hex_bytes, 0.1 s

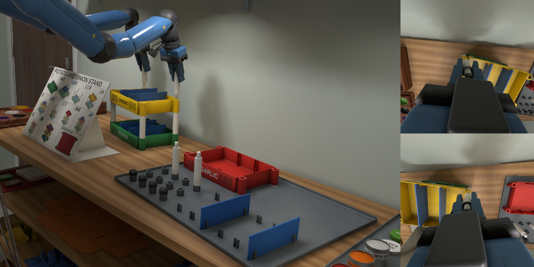R -70 257 1681, 21 95 25, 78 0 -62, 21. L -223 257 1901, 27 94 21, 64 -2 -77, 23. Base. Camera 527, 2 27 96, 100 -6 0

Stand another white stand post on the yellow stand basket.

8037F27FF800800800FFC7FF7FB804800800800FFC800800800
